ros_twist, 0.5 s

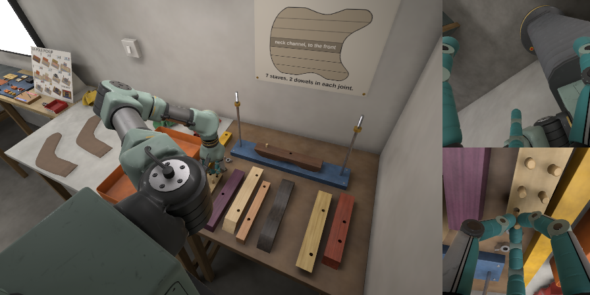R 284 -538 59, 0 0 -100, 99 -10 0, 4, tips 0 -9 146, 9 5 146, -10 5 146. L 340 177 532, 0 0 -100, 0 -100 0, 142, tips 0 82 147, 71 -41 147, -71 -41 147. Base. Camera -165 -105 787, 49 -52 -70, -80 -59 -11

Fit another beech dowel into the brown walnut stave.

right_twist: {linear: {x: -0.148, y: -0.121, z: 0.047}, angular: {x: 0.00, y: 0.00, z: 0.30}}
right_gripper: {position: 0.000}
right_thumb: {thumb_x: 0.000, thumb_y: 0.000, thumb_z: 0.000}
right_index: {index_x: 0.000, index_y: 0.000, index_z: 0.000}
right_middle: {middle_x: 0.000, middle_y: 0.000, middle_z: 0.000}
left_twist: {linear: {x: -0.001, y: 0.000, z: 0.000}, angular: {x: 0.00, y: 0.00, z: 0.00}}
left_gripper: {position: 0.142}
left_thumb: {thumb_x: 0.000, thumb_y: 0.000, thumb_z: 0.000}
left_index: {index_x: 0.000, index_y: 0.000, index_z: 0.000}
left_middle: {middle_x: 0.000, middle_y: 0.000, middle_z: 0.000}
cmd_vel: {linear: {x: 0.000, y: 0.000}, angular: {z: 0.000}}
